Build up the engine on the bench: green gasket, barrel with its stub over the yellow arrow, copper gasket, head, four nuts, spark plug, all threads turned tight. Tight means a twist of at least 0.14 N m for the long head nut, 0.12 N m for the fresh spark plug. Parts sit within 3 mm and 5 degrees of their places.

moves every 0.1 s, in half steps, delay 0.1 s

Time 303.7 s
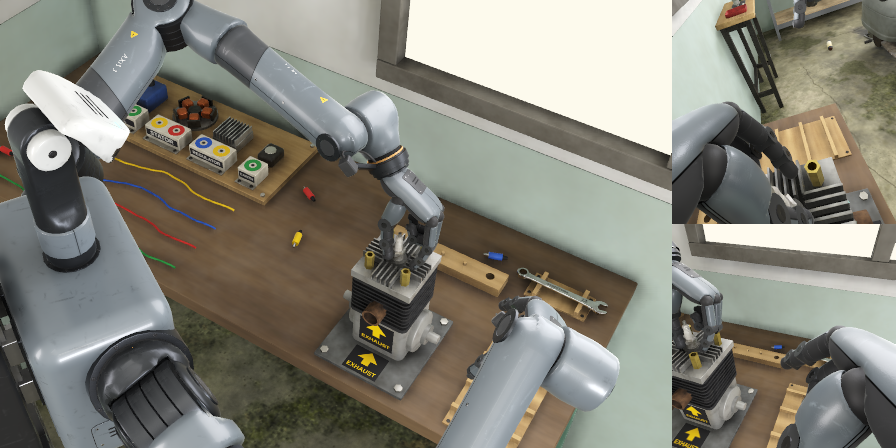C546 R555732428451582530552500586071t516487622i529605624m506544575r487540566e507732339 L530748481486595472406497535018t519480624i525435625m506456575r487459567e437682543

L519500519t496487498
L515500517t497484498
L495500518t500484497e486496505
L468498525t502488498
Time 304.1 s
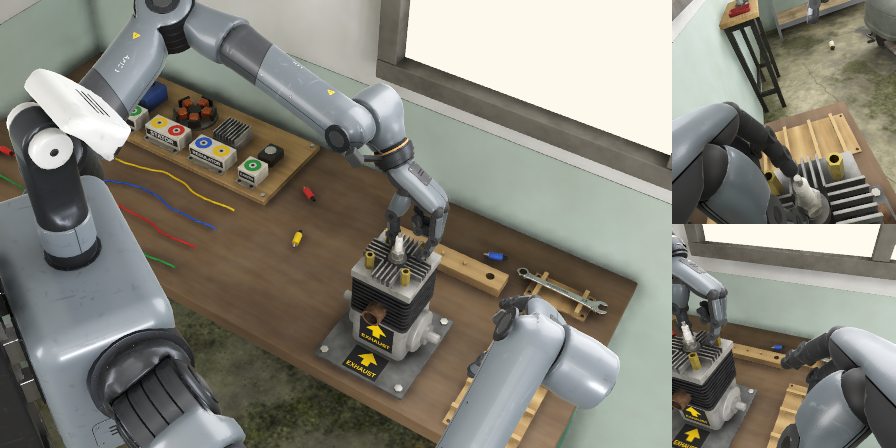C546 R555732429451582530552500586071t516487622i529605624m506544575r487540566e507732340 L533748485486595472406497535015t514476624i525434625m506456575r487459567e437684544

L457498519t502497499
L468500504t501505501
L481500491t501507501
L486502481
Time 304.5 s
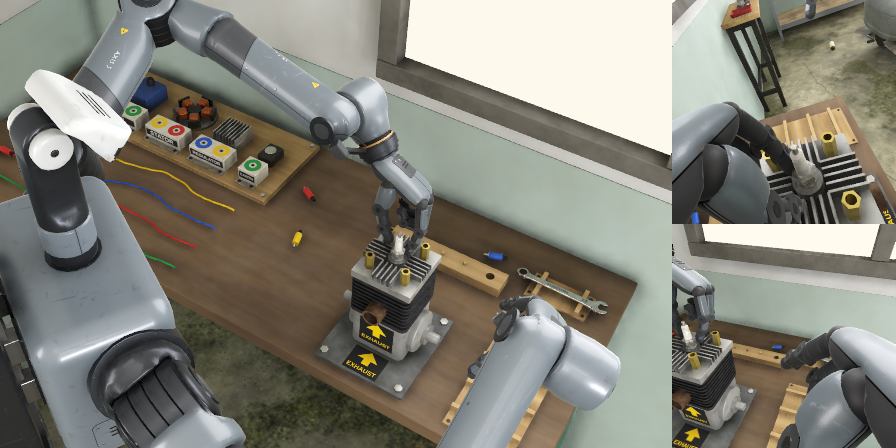C546 R555732429451582530552500586071t516487622i529605624m506544575r487540566e507732339 L527748489487595472406498535007t516466622i526430626m506456575r487459567e430683547

L484502477t500503501i499508499
L480502479i499510498
L481502483i499512497
L485502483i499514497
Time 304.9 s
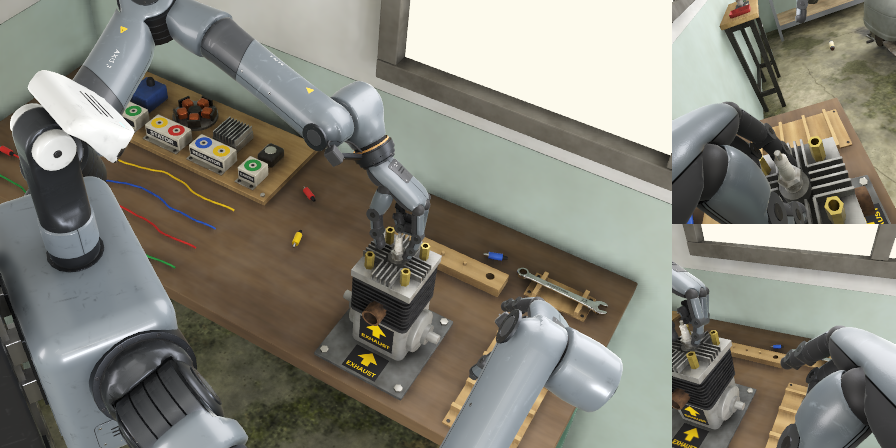C546 R556733428451582530552500586071t516487622i529605624m506544575r487540566e507732339 L525748485487595472406497534016t517473624i526426626m506456575r487459567e430682546

L505502482i499513497
L534502475i499510498
L542500479e542498479
L531502490i500498501
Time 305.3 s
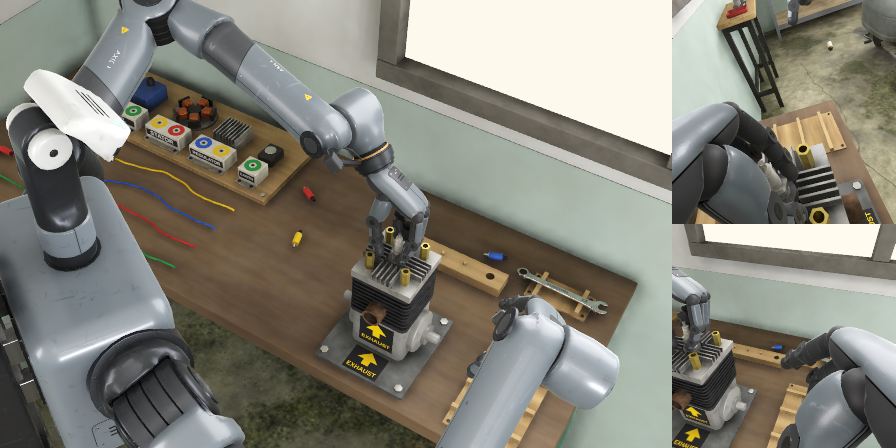C546 R555732429451582529552500586071t516487622i529605624m506544575r487540566e507732340 L526748482487595472406497535009t517474624i525440623m506456574r487459567e433682545

L518500505t500497499i500493502
L513500515t500492499
R502500502 L518502519t499489498i500496501
R504502502 L520500521t497488498
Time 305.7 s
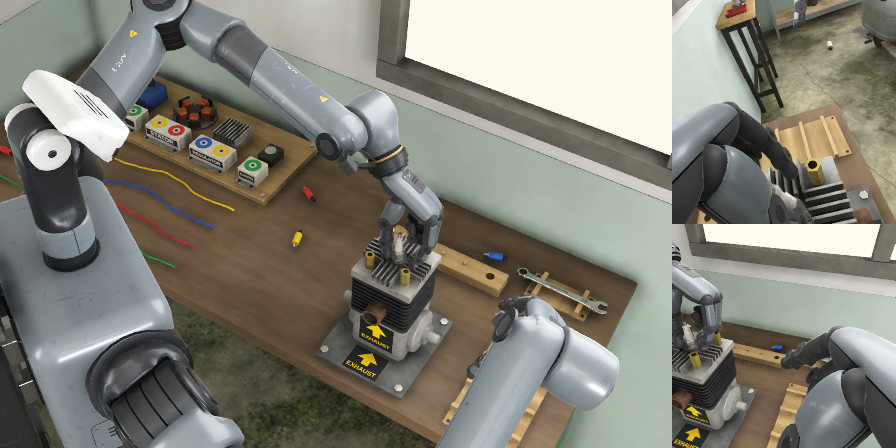C546 R555732428451582530552500586071t516487622i529605624m506544575r487540566e507732339 L530748481486595472406496535019t519481625i525436625m506456575r487459567e437682543

L507500515t496485497
L487498509t496483497
L482498505t496483497
Lt498486497
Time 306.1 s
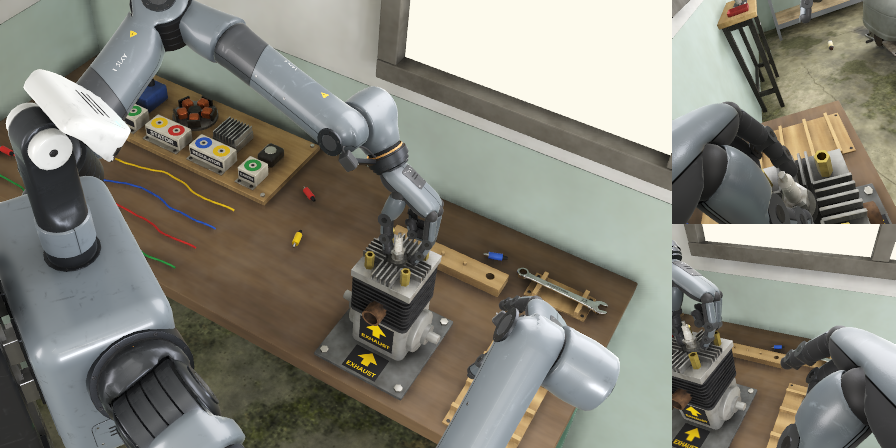C546 R555732428451582530552500586071t516487622i529605624m506544575r487540566e507732339 L529749484486595472406497535015t517477624i525434625m506456575r487459567e435683544

hold
Lt499492498
Lt500494498
L504496502510492497500t500496498i500498500
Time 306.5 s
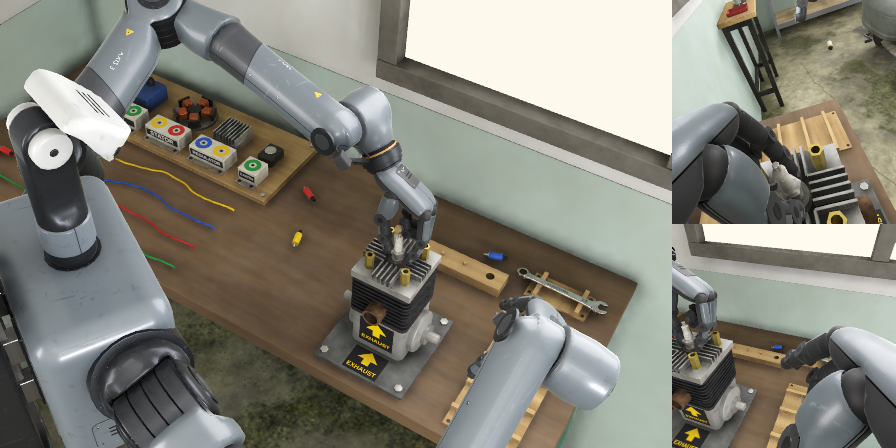C546 R555732429451582530552500586071t516487622i529605624m506544575r487540566e507732339 L528749484486595472406497535009t516470623i525434625m506456575r487459567e434682545

L502494500527478492500t500497499
L500492496537468487500t500497499
L497492492541466485500t500498499
L500492494531472488500t501499500
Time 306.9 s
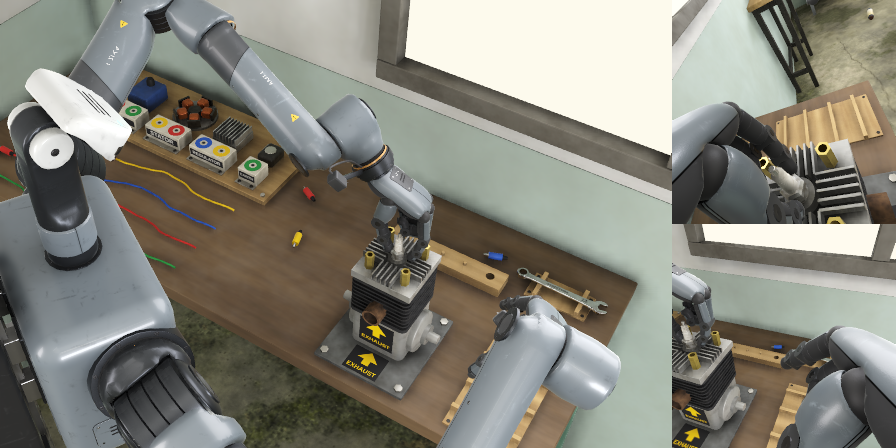C546 R555732429451582530552500586071t516487622i529605624m506544575r487540566e507732339 L528748485495599490402497517010t515471623i525433625m506456575r487459567e433673540

L502496496513486493500t501500500
Lt501500500
Lt502500500
L500500500
